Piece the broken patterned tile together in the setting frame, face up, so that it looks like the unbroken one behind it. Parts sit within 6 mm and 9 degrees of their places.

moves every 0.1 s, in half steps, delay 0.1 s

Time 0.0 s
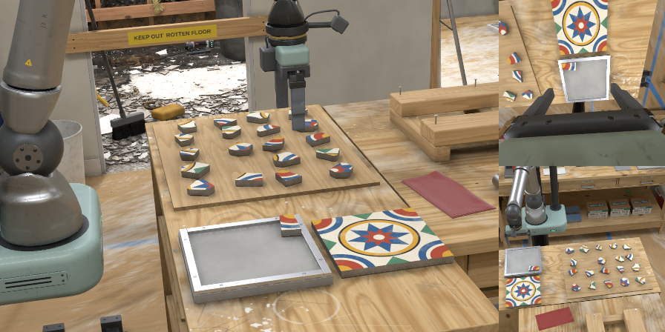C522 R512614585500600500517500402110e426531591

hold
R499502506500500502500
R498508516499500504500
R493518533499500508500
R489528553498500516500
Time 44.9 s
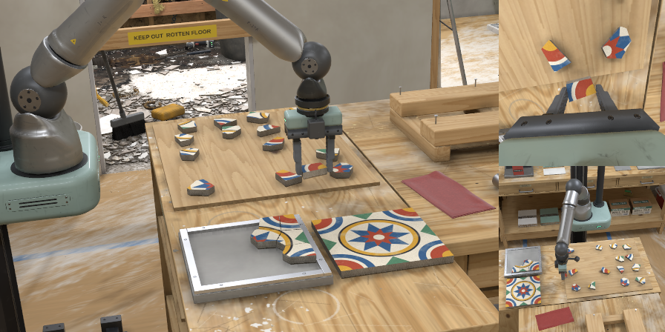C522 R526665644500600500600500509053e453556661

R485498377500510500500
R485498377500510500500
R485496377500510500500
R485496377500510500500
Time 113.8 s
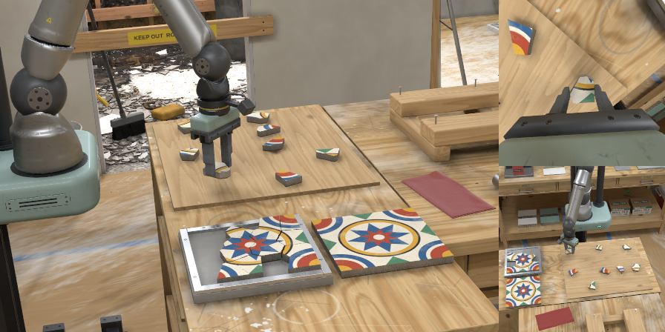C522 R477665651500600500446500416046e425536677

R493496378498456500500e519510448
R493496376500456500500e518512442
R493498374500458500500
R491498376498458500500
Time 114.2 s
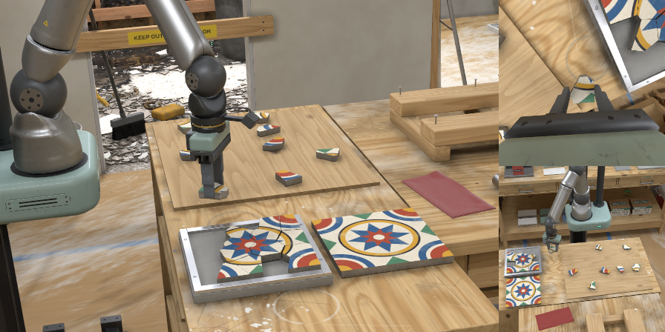C522 R475665623500600501476500403046e429538664

R493496376498458500500
R493498378500458500500
R494500384500462500500
R494502400498472500500
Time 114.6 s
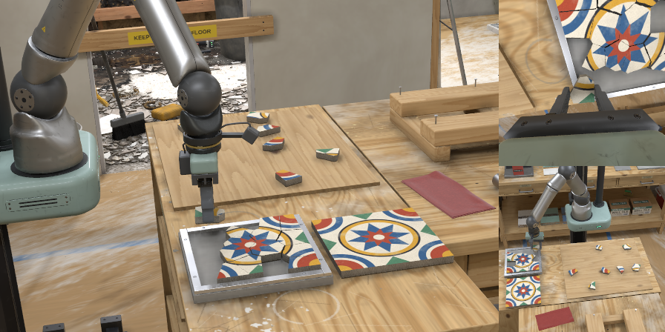C522 R474664596500600500507500400046e432543649

R495504423498482500500
R497506449500490500500
R498506469
R500504488
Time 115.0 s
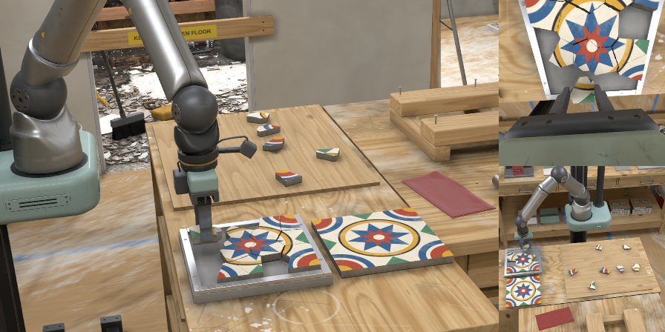C522 R472665580500600500520500402046e434548638

R501502496
hold
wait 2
R500506502
R500512502
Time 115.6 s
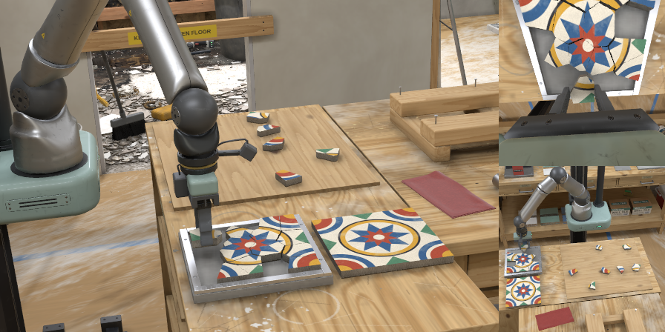C522 R472666579500600500519500402046e435548637

R500516502
R500516500
R502512500
R504508501
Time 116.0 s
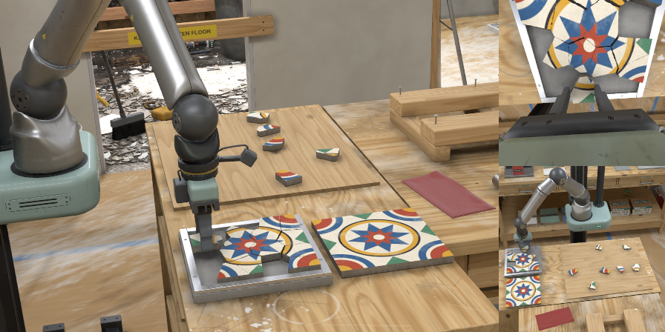C522 R472669580500600500519500402046e436550636

R504508501
R502510500
R500508498
R498506498
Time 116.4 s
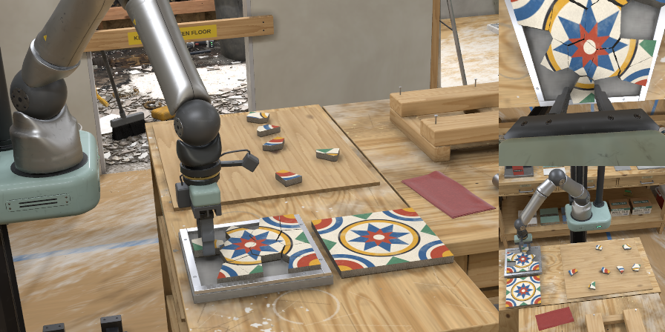C522 R473671580500600500519500402046e437551635

R500504500
R500502500
hold
hold
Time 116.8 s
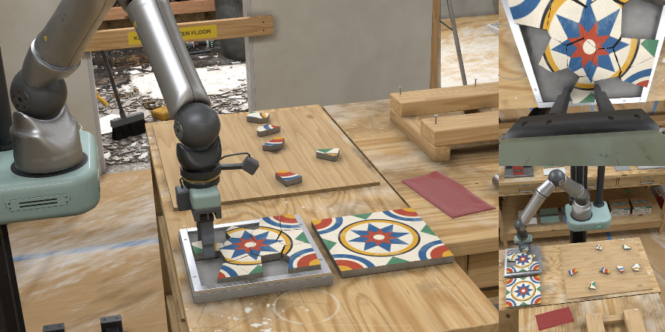C522 R473672579500600500519500402046e437551634

R500500500500500500510
R500500500500500500505
hold
hold
hold
